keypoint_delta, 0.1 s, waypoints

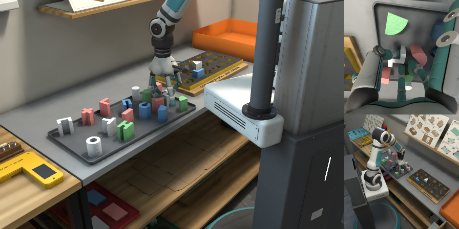R -39 574 1208, 0 100 0, -100 0 3, 33, tips 0 -24 146, 113 -37 129, 14 20 146, -15 20 147, -113 -37 129. Base. Camera 1410, -1 48 88, 100 2 0

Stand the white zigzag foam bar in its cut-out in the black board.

R500503500496500500505500500t500500500i500500500m500500500r500500500l500501500 B500500500
